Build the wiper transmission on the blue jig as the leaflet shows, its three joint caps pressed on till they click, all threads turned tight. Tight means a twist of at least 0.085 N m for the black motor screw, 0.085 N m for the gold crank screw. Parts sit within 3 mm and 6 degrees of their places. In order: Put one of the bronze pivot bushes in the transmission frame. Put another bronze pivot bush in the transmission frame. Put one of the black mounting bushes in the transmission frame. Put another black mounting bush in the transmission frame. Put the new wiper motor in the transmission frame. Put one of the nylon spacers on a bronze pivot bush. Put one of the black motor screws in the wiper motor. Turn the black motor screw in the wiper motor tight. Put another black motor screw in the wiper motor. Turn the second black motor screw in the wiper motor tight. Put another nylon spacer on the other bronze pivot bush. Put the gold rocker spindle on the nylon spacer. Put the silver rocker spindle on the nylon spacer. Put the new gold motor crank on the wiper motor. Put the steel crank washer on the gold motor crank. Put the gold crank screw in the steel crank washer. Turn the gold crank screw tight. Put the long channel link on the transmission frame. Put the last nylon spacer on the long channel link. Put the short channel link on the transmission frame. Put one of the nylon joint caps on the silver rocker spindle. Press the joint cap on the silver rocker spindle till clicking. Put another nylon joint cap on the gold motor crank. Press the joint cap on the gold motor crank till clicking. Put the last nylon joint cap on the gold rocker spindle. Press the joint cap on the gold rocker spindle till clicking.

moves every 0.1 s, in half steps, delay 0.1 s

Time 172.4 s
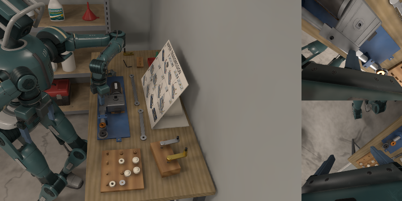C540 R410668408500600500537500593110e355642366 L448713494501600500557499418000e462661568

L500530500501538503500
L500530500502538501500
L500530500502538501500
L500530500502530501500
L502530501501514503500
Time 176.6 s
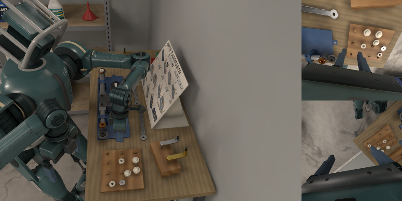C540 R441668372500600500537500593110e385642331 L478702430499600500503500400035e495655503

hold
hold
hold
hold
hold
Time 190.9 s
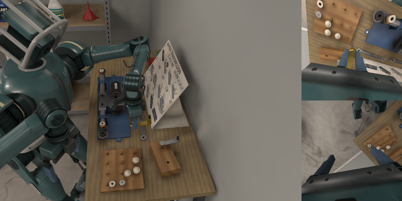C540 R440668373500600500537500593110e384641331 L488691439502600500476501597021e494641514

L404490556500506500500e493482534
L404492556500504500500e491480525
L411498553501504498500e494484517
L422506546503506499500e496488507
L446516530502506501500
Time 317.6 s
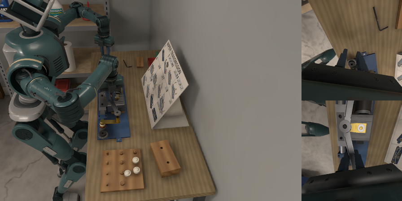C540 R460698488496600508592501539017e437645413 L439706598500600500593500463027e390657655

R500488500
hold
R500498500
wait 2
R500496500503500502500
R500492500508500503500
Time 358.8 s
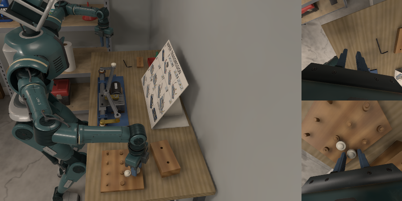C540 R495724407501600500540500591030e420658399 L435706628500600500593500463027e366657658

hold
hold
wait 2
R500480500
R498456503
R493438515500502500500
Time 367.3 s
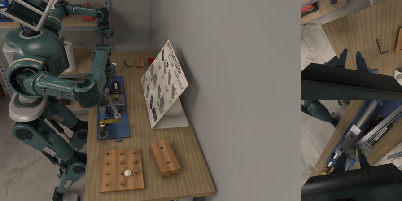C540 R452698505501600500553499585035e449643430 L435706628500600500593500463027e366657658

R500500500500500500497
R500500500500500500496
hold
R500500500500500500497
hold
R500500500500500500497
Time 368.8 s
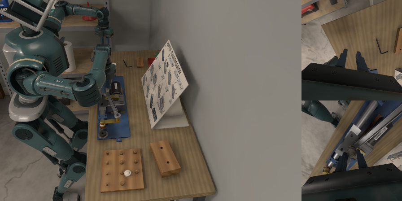C540 R453697505500600500553500585027e449641430 L435705628500600500593500463027e366657658

hold
hold
hold
R500498500500500500510
hold
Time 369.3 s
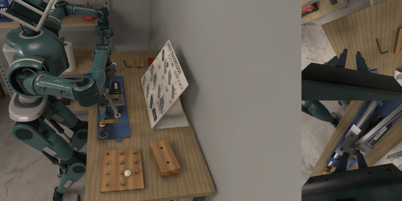C540 R453697505501600500553499585031e449641430 L435705628500600500593500463027e366657658

hold
R500502500
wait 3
R502482497
R505464489
R512464465
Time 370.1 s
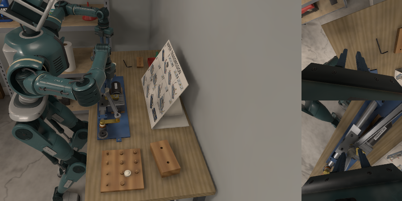C540 R453695505500600500553500585037e449641430 L435706628500600500593500463027e366657658

R519474439
R527486415
R531496404
R533504398e437520428
R533506398
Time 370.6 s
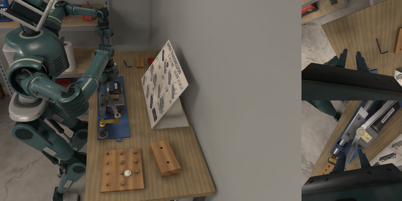C540 R459689487500600501553499585037e438643415 L435706628500600500593500463027e366657658

R532508400
R532512400
R533512398
R532514400
R533516401
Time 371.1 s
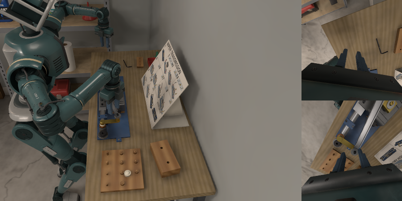C540 R468692459501600501553499585037e422649400 L435706628500600500593500463027e366657658

R533518401
R532520400
R532522400
R532526402
R533532405
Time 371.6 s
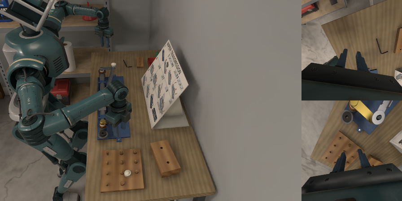C540 R477697432500600501553499585037e412654395 L434706628500600500593500463027e366657658

R531540409
R528550414
R523560429e503502502
R518566448
R511560471
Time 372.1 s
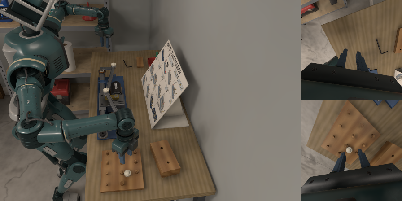C540 R484709408500600501553499585037e410656394 L435705628500600500593500463027e366657658

R505548489
R501524498
hold
hold
hold
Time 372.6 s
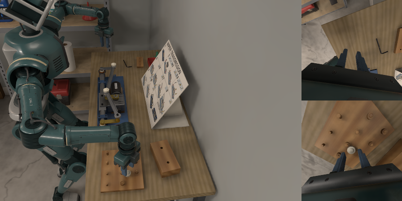C540 R486719404501600500553499585037e411657395 L434706628500600500593500463027e366656658

R500514500e500516500 Le502514501
R497528501
R497530501
R498524499
R498516499
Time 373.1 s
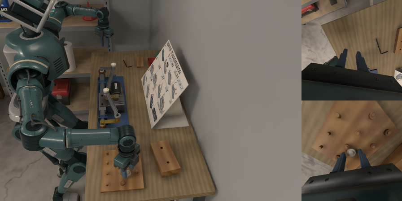C540 R486724404501600500553499585037e411660395 L435705628500600500593500463027e366658658

hold
hold
R500500500500498500462
hold
hold
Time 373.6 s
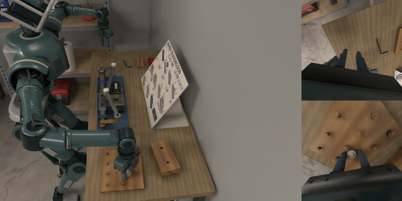C540 R485726404501600500552499585031e411660395 L435706628500600500593500463027e366658658

hold
hold
hold
R500482500
R501462503
R499446513
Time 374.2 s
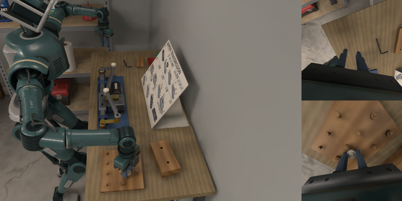C540 R485723404501600500552499585026e411660395 L435706628500600500593500463027e366658658

R494440529
R486442553
R481448573
R480454584
R478458588
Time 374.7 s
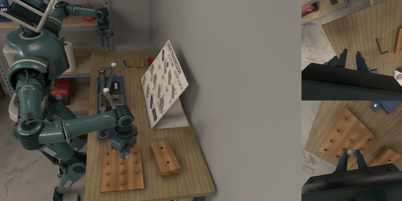C540 R482708417501600500552500585026e410658394 L435706628500600500593500463027e366658658

R477462590
R476464591
R478464592e529484514
R479464591502502501500e533482516
R478466588e537478520
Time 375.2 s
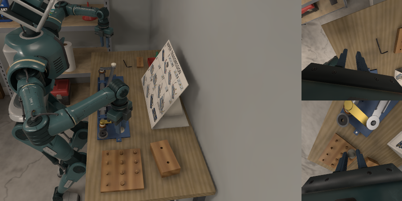C540 R476697442501600500552500585026e415655396 L435705628500600500593500463027e366658658

R479470583e538484522
R482476571e536486522
R486490557
R491504537
R497516517
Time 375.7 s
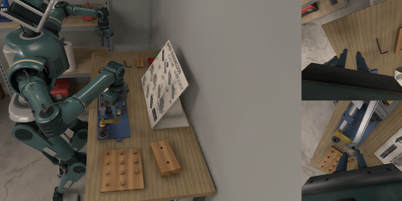C540 R471692461501600500553500585026e425651402 L435706628500600500593500463027e366658658

R500514504
R500506500
hold
hold
R500508500
R501514498498500499500
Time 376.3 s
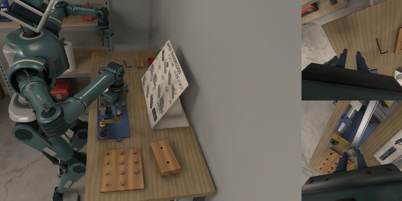C540 R471694462501600501553499585026e426651403 L435706628500600500593500463027e366658658

R501516498
R500516500
hold
hold
R500500500
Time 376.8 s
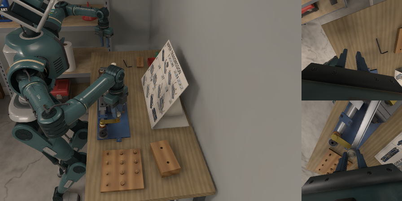C540 R471698462501600500553500585026e426653402 L435706628500600500593500463027e366658658

hold
R500500500500500500510
R500500500500500500507
hold
hold
R500498500
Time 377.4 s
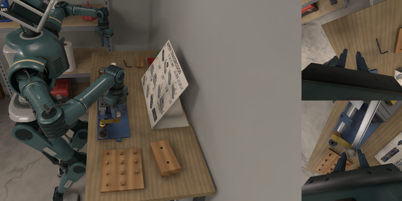C540 R471698462501600500553500585033e426653402 L435706628500600500593500463027e366658658

R500486500
R500474500
R500480500
R500492500
hold
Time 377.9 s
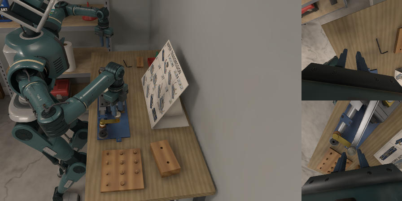C540 R471694462501600500553500585033e426652403 L435706628500600500593500463027e366658658

R500500500500500500467
hold
hold
hold
hold
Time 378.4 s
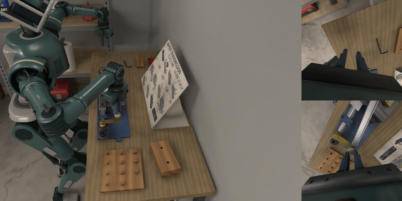C540 R471694462501600500553500585009e426652403 L435706628500600500593500463027e366658658

hold
hold
R500508500
R500516500
R500522500
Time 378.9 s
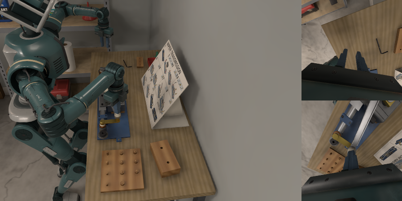C540 R471695462501600500553499585000e426652403 L435706628500600500593500463027e366658658

R498526499
hold
R498518496
R498504496
R499492497
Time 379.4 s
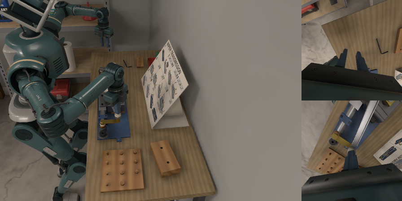C540 R471695462502600500553499585000e425652402 L434706628500600500593500463027e366658658

R500492500
hold
hold
hold
R500500500500500500535
hold
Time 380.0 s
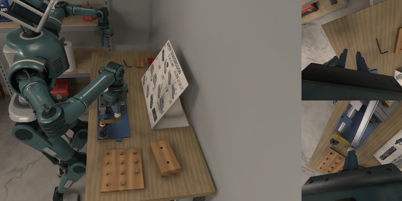C540 R471694462501600500553500585000e426652403 L435705628500600500593500463027e366658658

hold
hold
hold
hold
hold
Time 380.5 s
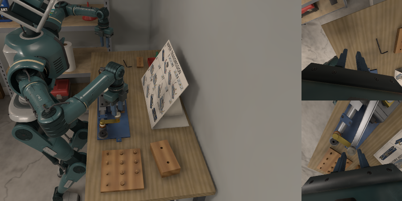C540 R471694462501600500553500585035e426652403 L435705628500600500593500463027e366658658

R500508500
R498516499
R498520499
R501518498
R503510499
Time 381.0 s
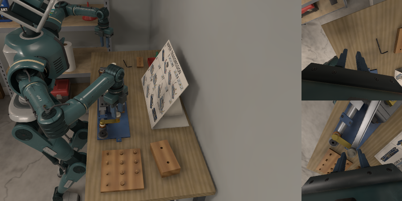C540 R470697462501600500553500585035e425653402 L435706628500600500593500463027e366658658

R500504500
hold
R500500500500500500497
R500500500500500500496
hold
R500500500500500500497
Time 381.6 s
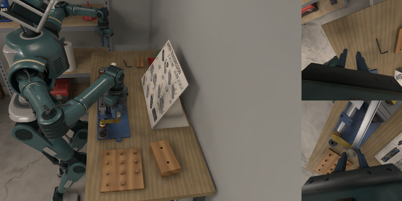C540 R471698462501600500553500585031e425653402 L435706628500600500593500463027e366658658

hold
R500500500500500500497
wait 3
R500496500
R500494500
R500492500
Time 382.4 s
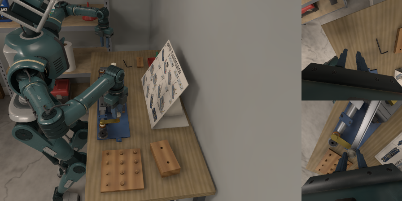C540 R471698462501600500553500585027e425653402 L435706628500600500593500463027e366658658

R500492500
hold
hold
hold
R502498501500498500510
hold
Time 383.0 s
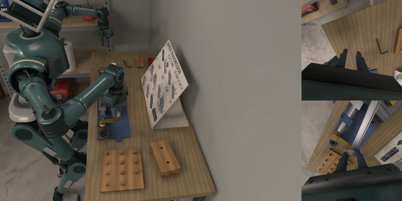C540 R470697462501600500553500585027e425653402 L435706628500600500593500463027e366658658

R500498500500500500500
hold
hold
hold
R498480499
R494456499500500500513
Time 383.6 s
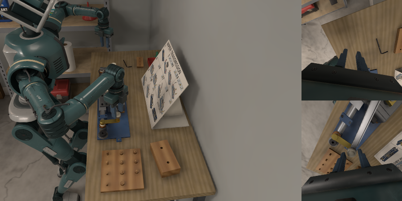C540 R471696462501600500553500585037e426653402 L435706628500600500593500463027e366658658

R482438498e494476499
R472428496
R465426495
R465434495
R472448496
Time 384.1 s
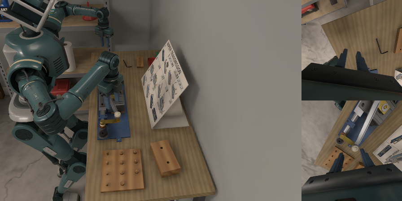C540 R465680461501600500553499585050e424648402 L434706628500600500593500463027e366658658

R480464497
R491480499
hold
hold
hold
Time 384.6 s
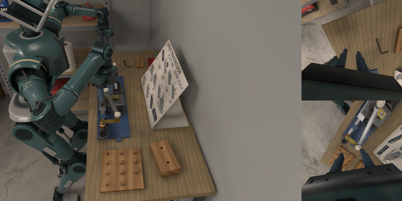C540 R460671461501600500553499585050e423645402 L435706628500600500593500463027e366658658

hold
hold
hold
hold
hold
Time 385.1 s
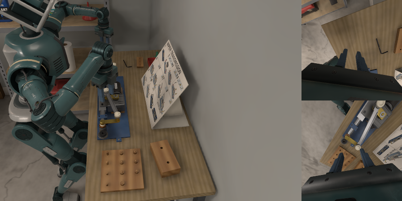C540 R460672461501600500553499585050e423645402 L435706628500600500593500463027e366658658

hold
hold
hold
hold
hold
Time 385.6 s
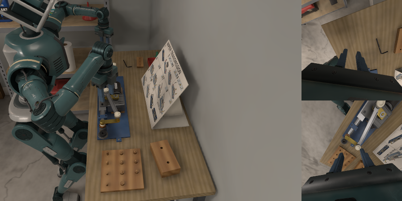C540 R460672461501600500553500585050e423645402 L435706628500600500593500463027e366658658

done
